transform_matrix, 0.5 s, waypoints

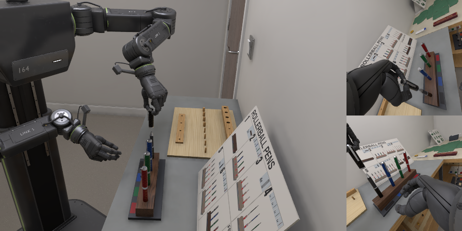R 382 50 73, 49 69 -53, 81 -58 0, 26, tips 13 20 104, 20 58 105, 5 59 105, -8 34 55, -18 33 50. L 472 128 209, -1 0 -100, -96 27 1, 4, tips 15 -27 91, 16 -50 92, 5 -38 53, -9 -35 47, -18 -35 43. Base. Camera 977 -480 616, -51 73 -46, 81 58 2
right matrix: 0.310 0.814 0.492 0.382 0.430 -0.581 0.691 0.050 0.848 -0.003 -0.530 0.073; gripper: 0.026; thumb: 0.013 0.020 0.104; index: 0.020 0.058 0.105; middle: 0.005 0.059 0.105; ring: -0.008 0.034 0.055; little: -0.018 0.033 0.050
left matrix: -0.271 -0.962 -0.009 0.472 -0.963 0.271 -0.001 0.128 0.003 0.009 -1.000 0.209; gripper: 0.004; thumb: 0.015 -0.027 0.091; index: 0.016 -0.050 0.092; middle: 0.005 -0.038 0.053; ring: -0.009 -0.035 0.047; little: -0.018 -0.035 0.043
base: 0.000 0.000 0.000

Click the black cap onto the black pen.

right matrix: 0.310 0.814 0.492 0.382 0.430 -0.581 0.691 0.049 0.848 -0.003 -0.530 0.073; index: 0.020 0.059 0.105
left matrix: -0.245 -0.969 0.016 0.473 -0.969 0.245 0.006 0.129 -0.010 -0.014 -1.000 0.187; gripper: 0.000; thumb: 0.017 -0.045 0.080; index: 0.019 -0.033 0.080
